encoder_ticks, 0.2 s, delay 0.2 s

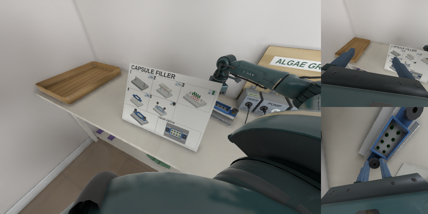R joints 56 81 -56 89 -95 90 119, 410 -519 933, -1 0 -100, -92 39 1, 29. L joints 98 54 -35 123 -97 86 23, 414 173 1360, 82 -46 -35, -56 -79 -26, 110. Torso joints 397. Base. Head -26 43. Camera 104 -36 1329, 65 -32 -69, -44 -90 0
2684,2967,1408,3060,963,3075,3407,29,3161,2667,1652,3445,940,3024,2312,110,397,0,0,2048,1750,2543

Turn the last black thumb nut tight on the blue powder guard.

2729,2973,1354,3061,972,3068,3843,39,3161,2667,1652,3444,940,3024,2312,110,396,0,0,2048,1750,2543
